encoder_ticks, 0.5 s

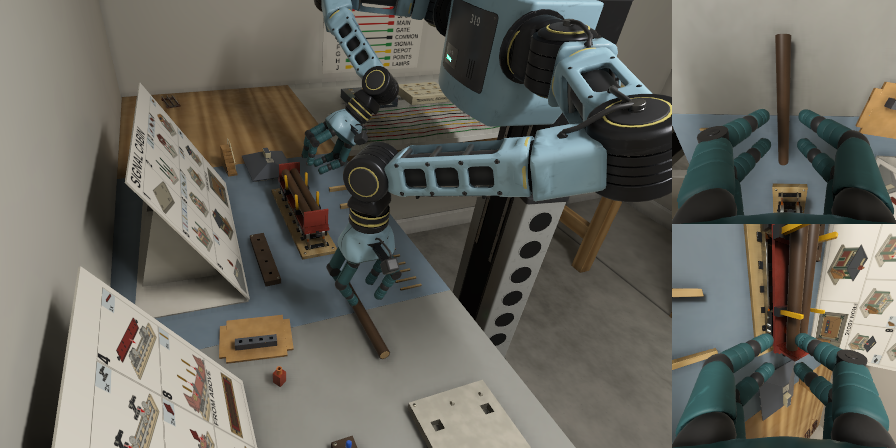R joints 98 23 -126 131 -150 76 -64, 412 -45 100, 66 10 -75, 73 15 67, 22, tips 19 -19 131, 19 19 131, -19 19 131, -19 -19 131. L joints 83 80 -104 116 -100 72 47, 390 346 65, -1 0 -100, 99 16 -1, 29, tips 19 23 131, 19 -23 131, -19 -23 131, -19 23 132. Torso joints 764. Base. Camera 559 883 588, -18 -80 -58, -98 18 4
3162,2307,614,3543,345,2916,1325,22,19,-19,131,19,19,131,-19,19,131,-19,-19,131,2994,2953,864,3365,908,2867,2586,29,19,23,131,19,-23,131,-19,-23,131,-19,23,132,764,0,0,2048

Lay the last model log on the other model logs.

3269,2642,630,3404,951,2774,645,21,19,-18,131,19,19,131,-19,19,131,-19,-18,131,2994,2954,864,3364,907,2867,2584,29,19,23,131,19,-23,131,-19,-23,131,-19,23,132,763,0,0,2048
